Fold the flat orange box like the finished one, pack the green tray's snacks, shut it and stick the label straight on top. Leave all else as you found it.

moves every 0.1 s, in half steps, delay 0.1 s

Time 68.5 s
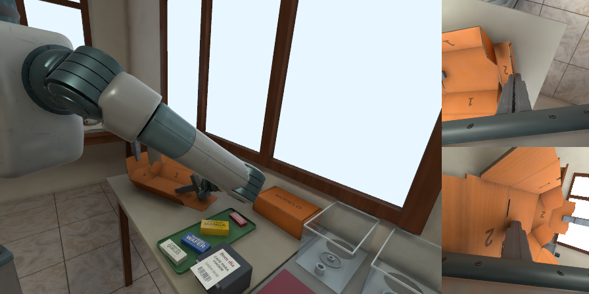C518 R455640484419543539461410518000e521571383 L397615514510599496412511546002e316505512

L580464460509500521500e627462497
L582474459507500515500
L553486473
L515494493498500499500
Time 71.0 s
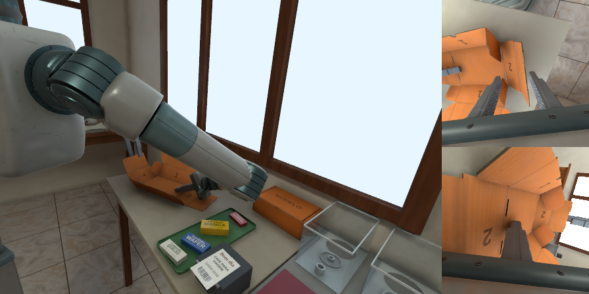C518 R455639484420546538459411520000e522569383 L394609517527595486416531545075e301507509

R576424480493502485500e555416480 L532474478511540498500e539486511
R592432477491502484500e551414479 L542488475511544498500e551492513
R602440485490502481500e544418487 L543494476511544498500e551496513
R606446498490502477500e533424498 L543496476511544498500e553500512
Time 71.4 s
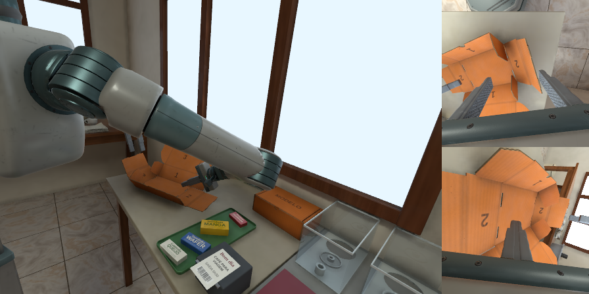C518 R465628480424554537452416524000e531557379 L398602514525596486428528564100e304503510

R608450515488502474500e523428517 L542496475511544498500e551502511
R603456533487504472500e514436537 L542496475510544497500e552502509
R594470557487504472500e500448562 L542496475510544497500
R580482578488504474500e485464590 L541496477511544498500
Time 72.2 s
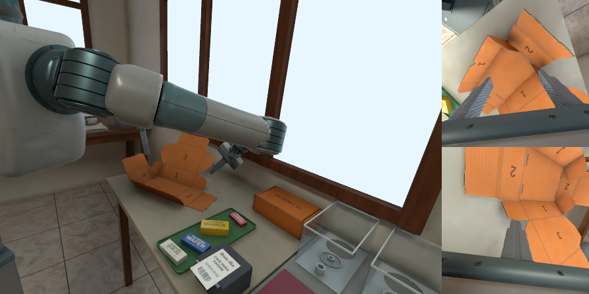C518 R498617497444577530431437536000e533538395 L413601506520597486473519594100e321502513

L531528480512544496500
L529538481512542496500
L525552484511542498500e549532502
L522558487511544498500e547534501
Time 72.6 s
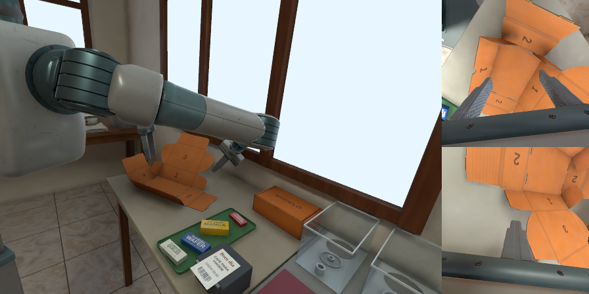C518 R500617501448580530429440537000e531537400 L419606503518598488499512599100e329505513

L520564486510544497500e548536499
R496498499 L520564488512544496500e544542497
L520570486511544498500
L520576488511542498500
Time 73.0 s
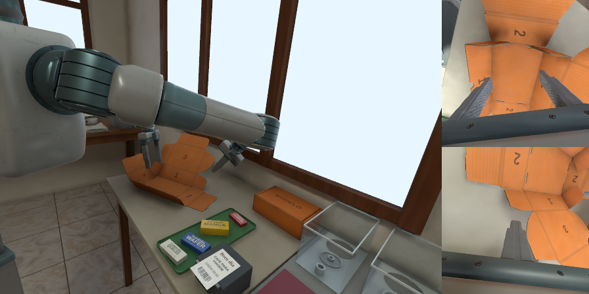C518 R500618502448580530429440537000e531538400 L423616501516598490525506597100e336511513

L514594490508532497500
L509602493505520498500e534570489
L501578496
L501540498503504499500
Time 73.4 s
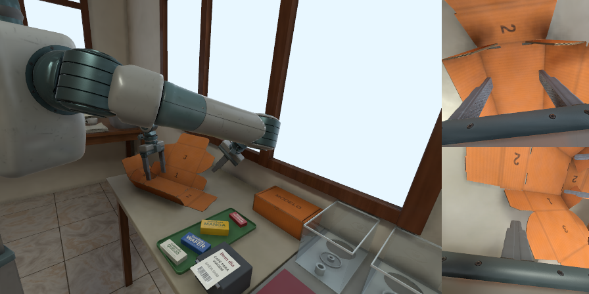C518 R500617501448580530429440537000e531537400 L426632500515598491545501589099e343522512

hold
hold
hold
hold
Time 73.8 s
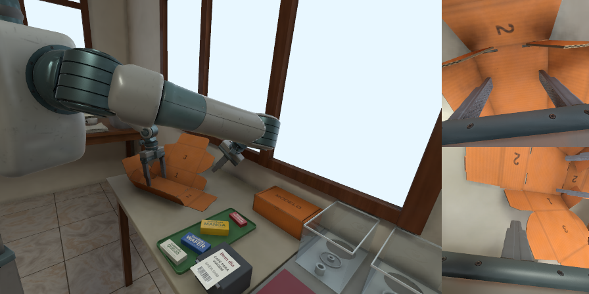C518 R500617502448580530429440537000e531537400 L426637499515598492547500588099e345525511

hold
L496496499
hold
hold
L496496499
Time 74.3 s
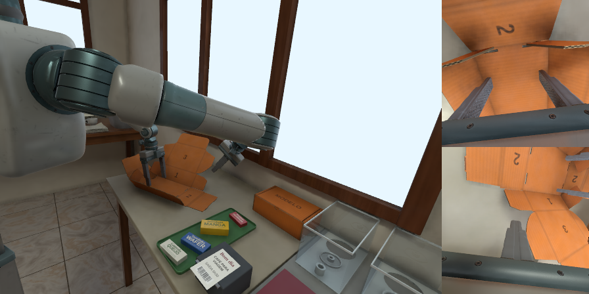C518 R500617502448580530429440537000e531537400 L426637499515598492547500588099e344524511

R498498499
hold
hold
L499518497
L497534497
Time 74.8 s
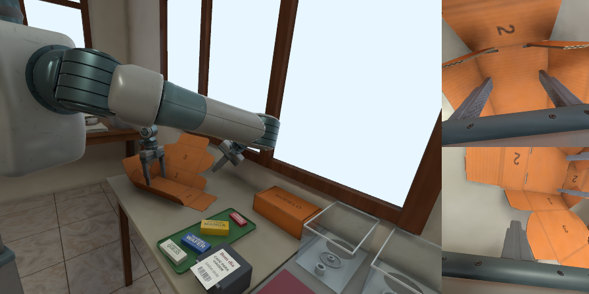C518 R500617502448580530429440537000e531537400 L426637499515598492547500588099e344524511

L498542495
L497534497
L497526497
hold
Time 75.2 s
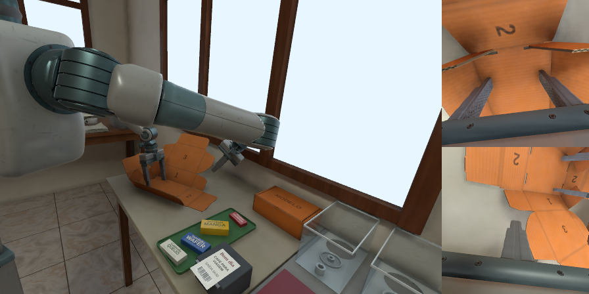C518 R499617501448580530429440537000e531537400 L426641499515599492547500588099e345527511

hold
hold
hold
R479528511
R460556521
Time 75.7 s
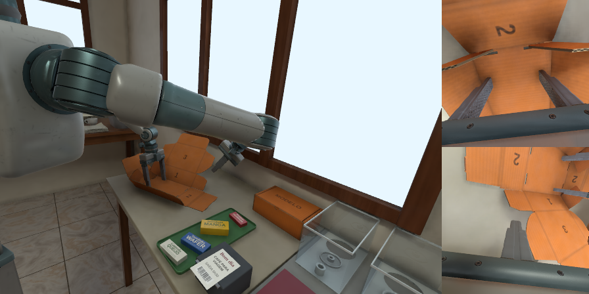C518 R499617501448580530429440537000e531538400 L426641499515599492547500588099e345528511

R444580528e459546544
R446580524e462544539
R450564491506506496500e493528495
R453540454512510492500
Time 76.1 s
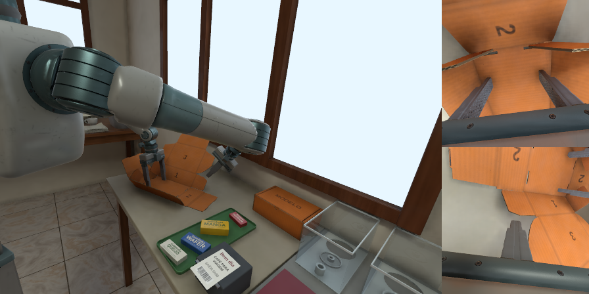C518 R491630506448580530429440537000e525545406 L426641499515599492547500588099e345528511

R452508428515514489500
R442490422513512488500 L499526497
R437480442510512485500
R433482463506510479500
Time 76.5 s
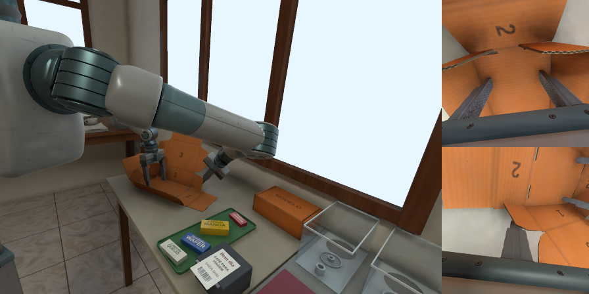C518 R482632494456581540428442538000e533540394 L426641499515599492547500588100e345528511

R432486482504508474500
R430492497500508468500
R434498511499508463500
R436506527498508461500e446518591
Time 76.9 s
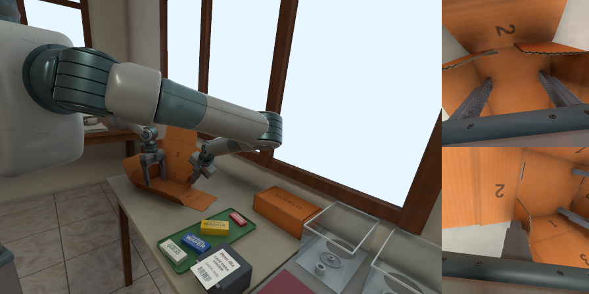C518 R472631491470585543422452540000e533536397 L426641499515599492547500588100e345528511

R440516545499508463500e434522601
R449528566500506472500
R469524552
R503498503499500497500
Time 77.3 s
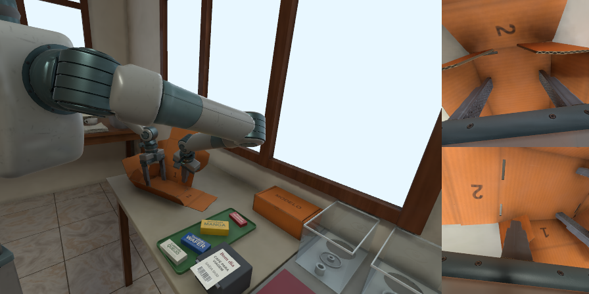C518 R462633498491590543415470544000e523539413 L426641499515599492547500588100e345528511

R533474459500498511500
R553468445501496526500
R559474458502494535500
R564476479502492539500
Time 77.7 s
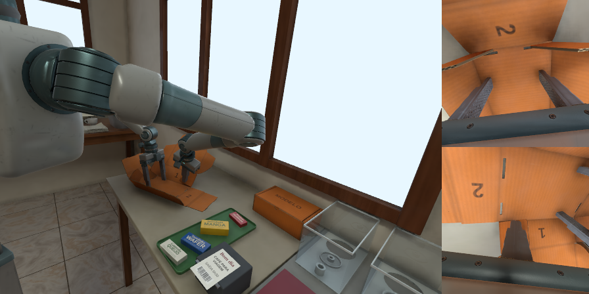C518 R464631495487589543416467544000e526538408 L426641499515599492547500588100e345528511

R563466498503492537500e540472434
R560440517502494533500e530474449
R548426525503496525500
R528440521
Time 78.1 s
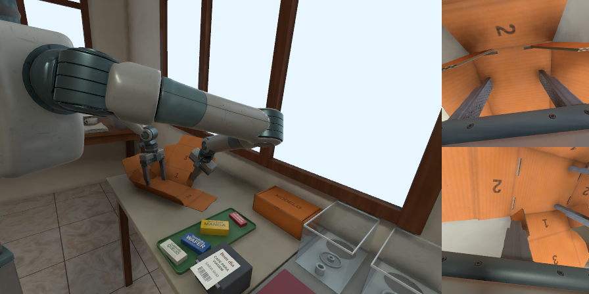C518 R475626493466584543424449540000e534533396 L426641499515599492547500588100e345528511

hold
hold
hold
hold
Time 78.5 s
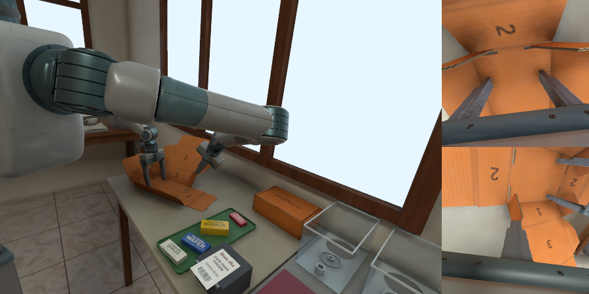C518 R479618495461581544427444538000e535531393 L426641499515599492547500588100e345528511

hold
hold
R499502502
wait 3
R498498465504502501500
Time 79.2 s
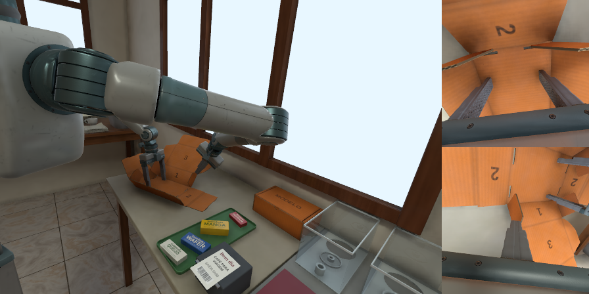C518 R479618496461581544427444538000e535531393 L426641499515599492547500588100e345528511

R499496429507506503500
R498494399512508502500
R493492395512508502500
R482498397512508502500
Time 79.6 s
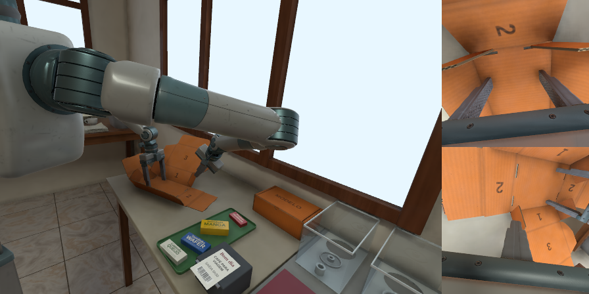C518 R479618484462578549428441538000e539531383 L426641499515599492547500588100e345528511

R470504399511506504500
R461508401511506504500
R458508403511506504500
R455510404512508502500
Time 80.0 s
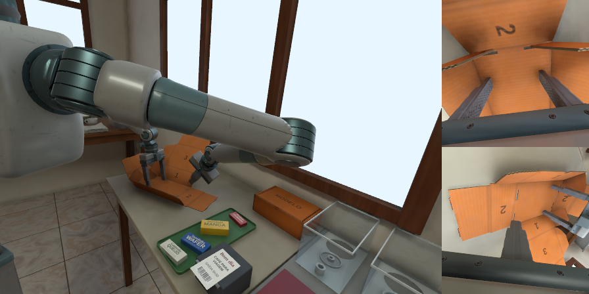C518 R474618466463574556431437537000e542535365 L426641499515599492547500588100e345528511

R455510404512508502500
R455516406512508502500
R456524413512508502500e483536416
R455548438512506502500
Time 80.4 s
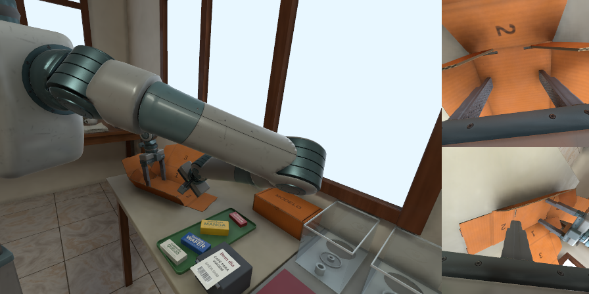C518 R466621447465569564434433535000e539543343 L426641499515599492547500588100e345528511

R456570470512506502500
R455582511
R459578536506504502500
R471552536
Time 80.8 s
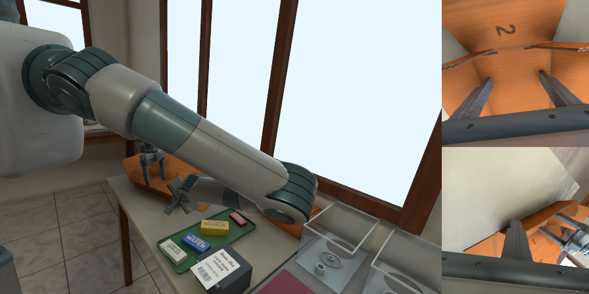C518 R459632445466565568436431533000e535553340 L426641499515599492547500588100e345528511

R486528520
hold
hold
hold
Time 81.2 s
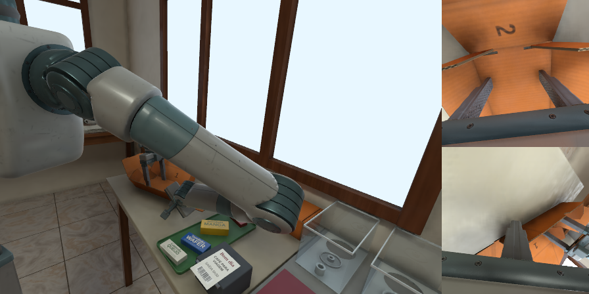C518 R457637448466564569437430533000e531561343 L426641499515599492547500588100e345528511

hold
hold
R497498501
hold
R499498502
R499498502
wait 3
R516488519490494494500e517474534
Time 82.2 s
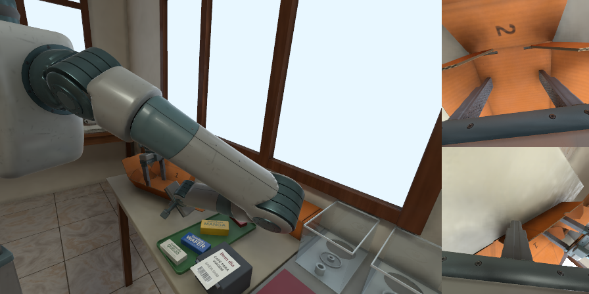C518 R456637448466564569437430533000e531561343 L426641499515599492547500588100e345528511

R533476536481490488500e527454564
R538472547472486483500e530446589
R527480542466486483500e524450599
R517486539464484482500
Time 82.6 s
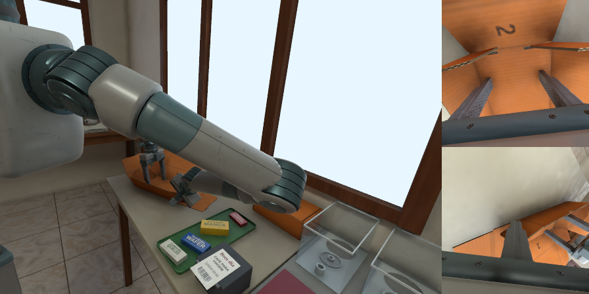C518 R461634454467573559430439537000e535556352 L426641499515599492547500588100e345528511

R508488540463484484500
R500490545465484485500
R491492550465486486500
R476494557462488488500
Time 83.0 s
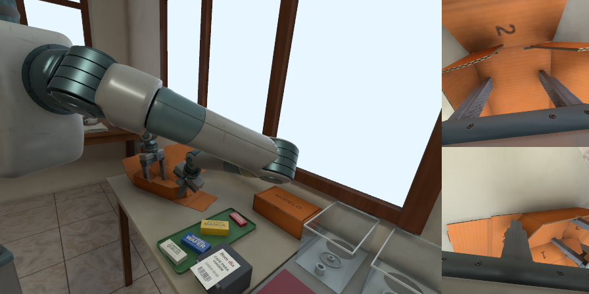C518 R463632461470587539421454542000e536549371 L426641499515599492547500588100e345528511

R457498561462488488500
R435504557463490490500e438494656
R421512545469492492500e431502641
R410520521477494493500
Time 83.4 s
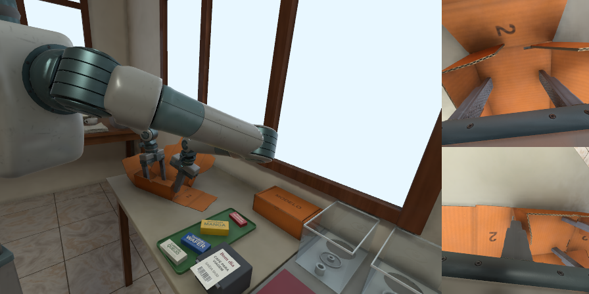C518 R456632470474595516416469545000e530546396 L426641499515599492547500588100e345528511

R416526500
R469510497
R527488502502502501500
R571474499511504504500
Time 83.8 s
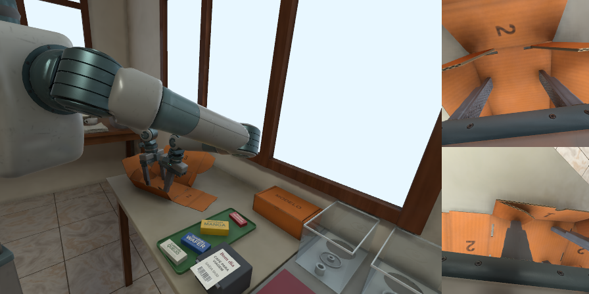C518 R445635471476597508414475545000e521548410 L426641499515599492547500588100e345528511

R582472482521506506500
R570468463528506506500
R552456449528508506500
R530436449523506507500e549466401
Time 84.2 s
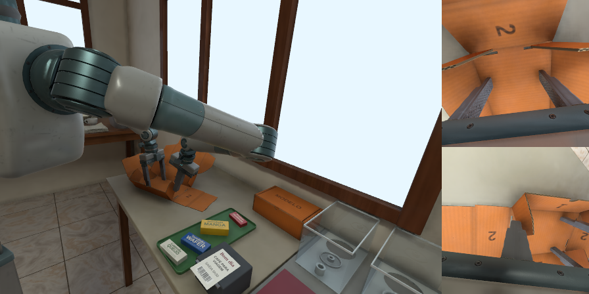C518 R459628466473594523417465544000e533544391 L426641499515599492547500588100e345528511

R515428456516504504500e536462428
R504444472
hold
R499492497
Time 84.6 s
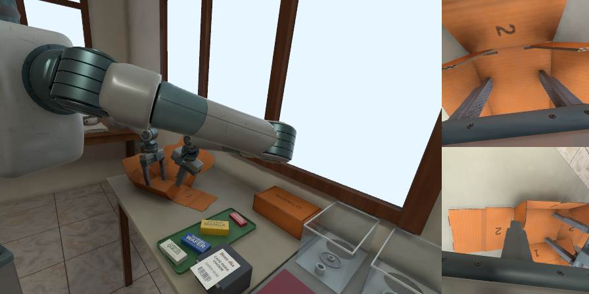C518 R461618460472591530418461543000e537539381 L426641499515599492547500588100e345528511

hold
hold
R537498504489500489500
R576496508480498479500
R605494510472498472500
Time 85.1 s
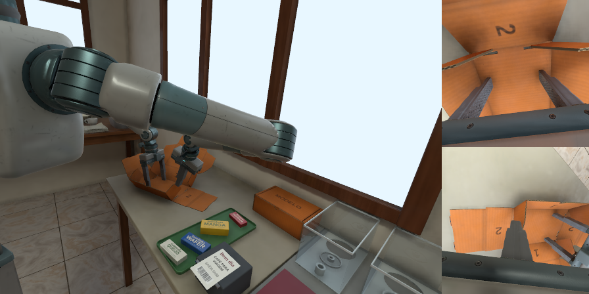C518 R462618460473592529418463543000e537539381 L426641499515599492547500588100e345528511

R612496511470498471500
R614500509470498471500
R613508507472498472500e493468540
R604530497477498476500
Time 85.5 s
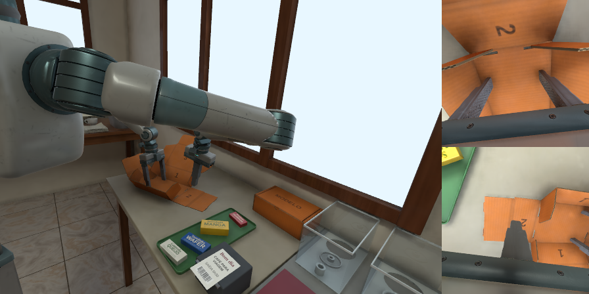C518 R484618462490599510413487547000e537531389 L426641499515599492547500588100e345528511

R592556488483498483500
R574578479
R560586478496500494500
R536564484
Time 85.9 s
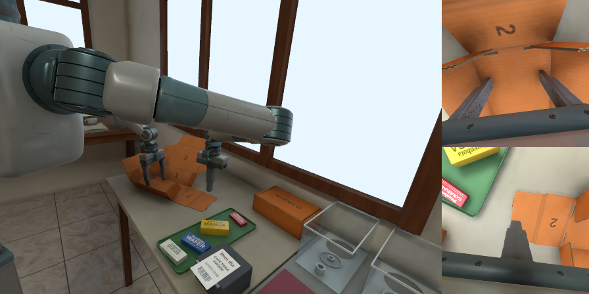C518 R498626460499600501411499547000e537532389 L426641499515599492547500588100e345528511

R516534491
hold
hold
hold
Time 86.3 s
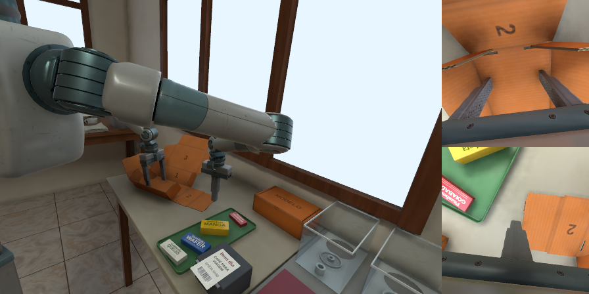C518 R503634458500600500412500547000e537535387 L426641499515599492547500588100e345528511

R499518502
R499534502
R497544503
R494540504
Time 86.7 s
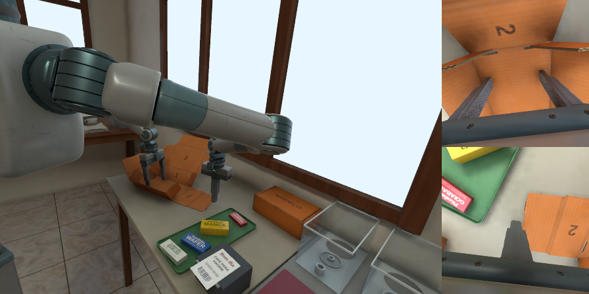C518 R503638458500600500412500547000e536538388 L426641499515599492547500588100e345528511

R489526506
R484512509
R481504510
R482502508
